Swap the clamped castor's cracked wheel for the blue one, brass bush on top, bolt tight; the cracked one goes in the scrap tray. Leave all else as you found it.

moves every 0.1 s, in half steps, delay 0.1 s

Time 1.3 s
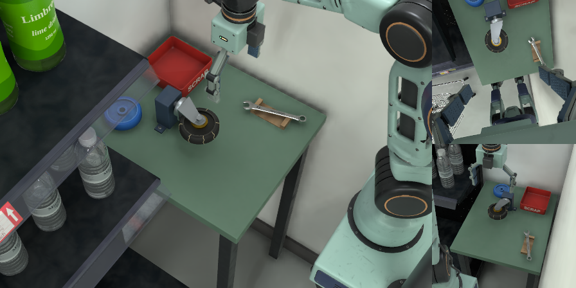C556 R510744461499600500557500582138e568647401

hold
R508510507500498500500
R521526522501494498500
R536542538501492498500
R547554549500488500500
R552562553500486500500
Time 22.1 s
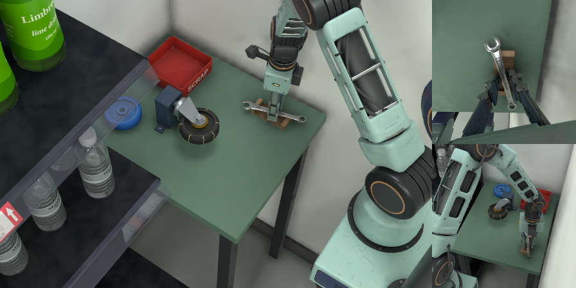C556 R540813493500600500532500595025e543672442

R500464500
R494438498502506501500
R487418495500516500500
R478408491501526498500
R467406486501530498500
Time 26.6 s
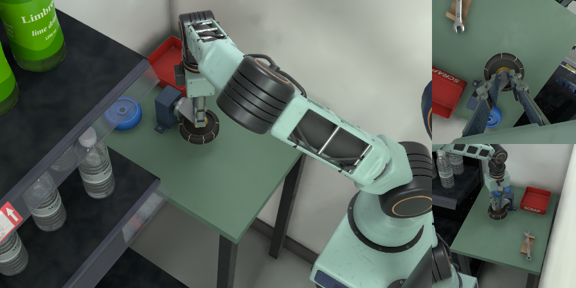C556 R491790471500600500514500401025e514680397

R500498500
R500498500500500500484
R500498500
hold
hold
R500498500502500501495
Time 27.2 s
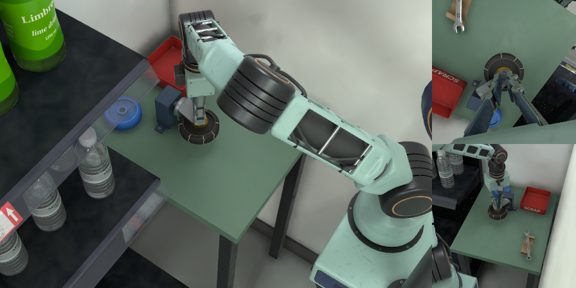C556 R491790471500600500514500401012e514679397

hold
hold
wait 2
R500498500500500500504
hold
hold
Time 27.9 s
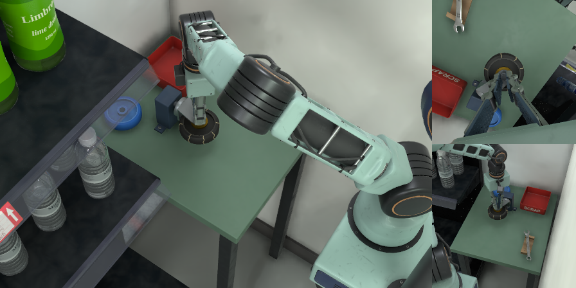C556 R491790471500600500514500401011e514679396

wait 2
R500496500500458500500
R500496500500414500500
R500496500498398499500
R500496500498396499500
R500496500498394499500e524478525
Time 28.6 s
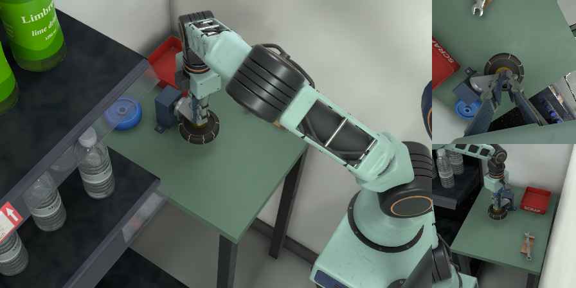C556 R491790471501600500568500427011e519674401

R499496502497394501500
R499496502497394501500
R499498502498396499500
R499498502500396500500e521484522
R497498501499396502500
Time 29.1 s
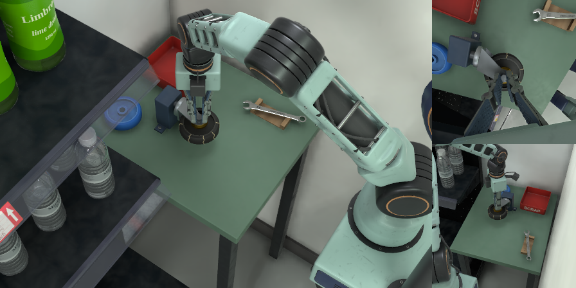C556 R491790471501600500598499517011e526669408

R497498501498394499500
R497498501498394499500
R497498501497396501500
R498498499499396502500e521490522
R498498499499394502500
